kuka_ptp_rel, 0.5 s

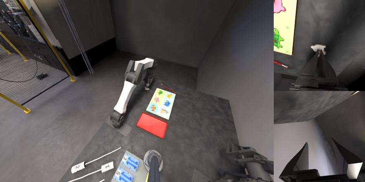R joints -50 -83 173 15 32 4, 267 -322 964, 98 14 -14, -10 96 28, 75. L joints 0 46 61 73 90 14, 478 291 881, 0 0 -100, -24 97 0, 6. Camera -93 43 1495, 57 36 -73, 54 -84 0

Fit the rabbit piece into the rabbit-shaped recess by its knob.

L: PTP_REL {A1 5.66, A2 -4.10, A3 -0.13, A4 4.19, A5 0.24, A6 -13.26}
L: GRIP(0.0)
